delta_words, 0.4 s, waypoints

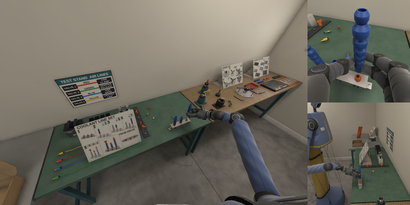R 325 724 682, -53 55 64, 78 3 62, 16, tips 0 -20 176, 15 19 178, -15 18 178. Camera 1760, 0 66 75, 100 0 0

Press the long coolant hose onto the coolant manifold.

R right 3 down 30 near 5 tipnear 1 ccw 1 close 15t500518492i500485495m500487495
